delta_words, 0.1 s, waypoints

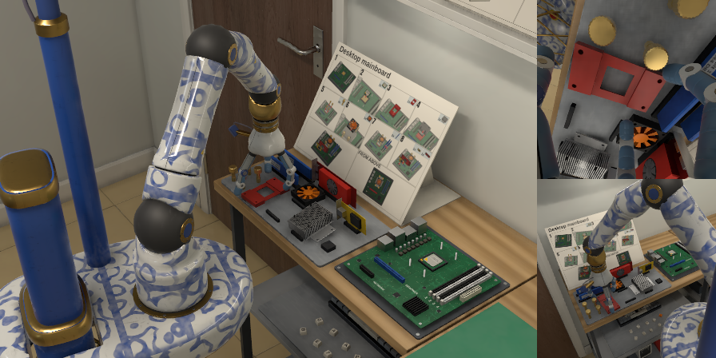R -45 1170 1667, 0 100 -1, 86 1 50, 104, tips 0 -83 146, 42 24 146, -42 25 146. Base. Camera 1212, -2 57 82, 100 4 0

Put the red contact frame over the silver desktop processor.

R down 11 tipaway 1 tipright 1 close 1t500500500i501500501m499500500 B500500500
